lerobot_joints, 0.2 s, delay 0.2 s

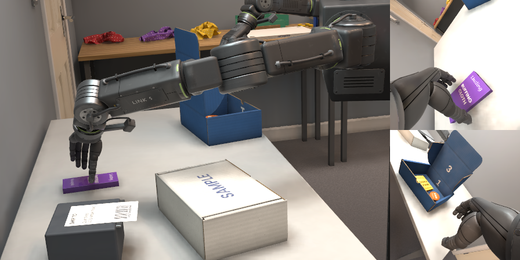R joints 103 95 -91 135 101 -58 -5, 379 -266 951, 6 6 -100, 71 70 8, 53, tips 12 7 104, 18 72 105, 3 73 105, -10 73 102, -23 72 91. L joints 92 50 -108 52 137 -57 -82, 635 369 835, 16 7 -98, -42 91 0, 75, tips 13 4 105, 18 -83 106, 3 -83 106, -10 -84 102, -23 -83 88. Torso joints 609. Base. Camera 175 1475 1270, 19 -94 -29, -98 -18 -7
{"right_j1.pos": 103.5, "right_j2.pos": 95.4, "right_j3.pos": -91.2, "right_j4.pos": 135.5, "right_j5.pos": 101.0, "right_j6.pos": -57.7, "right_j7.pos": -4.7, "right_grip.pos": 66, "right_thumb_x.pos": 12.4, "right_thumb_y.pos": 6.6, "right_thumb_z.pos": 104.2, "right_index_x.pos": 17.9, "right_index_y.pos": 72.2, "right_index_z.pos": 105.2, "right_middle_x.pos": 3.1, "right_middle_y.pos": 72.5, "right_middle_z.pos": 105.1, "right_ring_x.pos": -10.2, "right_ring_y.pos": 72.7, "right_ring_z.pos": 101.9, "right_little_x.pos": -22.8, "right_little_y.pos": 72.1, "right_little_z.pos": 91.5, "left_j1.pos": 92.2, "left_j2.pos": 49.6, "left_j3.pos": -108.5, "left_j4.pos": 52.0, "left_j5.pos": 136.8, "left_j6.pos": -57.0, "left_j7.pos": -82.0, "left_grip.pos": 93, "left_thumb_x.pos": 12.6, "left_thumb_y.pos": 4.3, "left_thumb_z.pos": 104.7, "left_index_x.pos": 17.8, "left_index_y.pos": -82.8, "left_index_z.pos": 105.6, "left_middle_x.pos": 3.3, "left_middle_y.pos": -83.1, "left_middle_z.pos": 105.7, "left_ring_x.pos": -10.4, "left_ring_y.pos": -83.6, "left_ring_z.pos": 102.0, "left_little_x.pos": -23.0, "left_little_y.pos": -83.4, "left_little_z.pos": 88.1, "t1.pos": 609.0, "forward.pos": 0.0, "left.pos": 0.0, "turn_left.pos": 0.0}

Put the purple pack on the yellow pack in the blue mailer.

{"right_j1.pos": 103.5, "right_j2.pos": 95.3, "right_j3.pos": -91.2, "right_j4.pos": 135.4, "right_j5.pos": 101.0, "right_j6.pos": -57.8, "right_j7.pos": -4.7, "right_grip.pos": 66, "right_thumb_x.pos": 12.2, "right_thumb_y.pos": 6.1, "right_thumb_z.pos": 104.2, "right_index_x.pos": 18.2, "right_index_y.pos": 72.0, "right_index_z.pos": 105.2, "right_middle_x.pos": 3.1, "right_middle_y.pos": 72.6, "right_middle_z.pos": 105.0, "right_ring_x.pos": -10.2, "right_ring_y.pos": 72.8, "right_ring_z.pos": 101.9, "right_little_x.pos": -22.8, "right_little_y.pos": 72.3, "right_little_z.pos": 91.4, "left_j1.pos": 89.8, "left_j2.pos": 49.0, "left_j3.pos": -108.3, "left_j4.pos": 50.8, "left_j5.pos": 137.9, "left_j6.pos": -55.7, "left_j7.pos": -83.8, "left_grip.pos": 92, "left_thumb_x.pos": 12.7, "left_thumb_y.pos": 4.0, "left_thumb_z.pos": 104.7, "left_index_x.pos": 17.7, "left_index_y.pos": -82.4, "left_index_z.pos": 105.5, "left_middle_x.pos": 3.3, "left_middle_y.pos": -83.3, "left_middle_z.pos": 105.7, "left_ring_x.pos": -10.4, "left_ring_y.pos": -83.8, "left_ring_z.pos": 102.0, "left_little_x.pos": -23.0, "left_little_y.pos": -83.4, "left_little_z.pos": 88.1, "t1.pos": 608.7, "forward.pos": -0.1, "left.pos": -0.1, "turn_left.pos": 0.0}
